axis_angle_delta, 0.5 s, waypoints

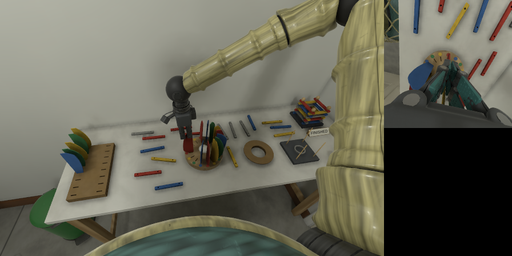R 613 -125 164, 0 -8 -100, 100 -10 0, 2. Base. Camera 128 -21 728, 66 -18 -73, -26 -97 0

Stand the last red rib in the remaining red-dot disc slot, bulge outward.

position: -0.1 -0.6 -0.1; rotation: 0.99 -0.11 0.01 2.0; gripper: 0.0
base: 0.0 0.0 -0.1
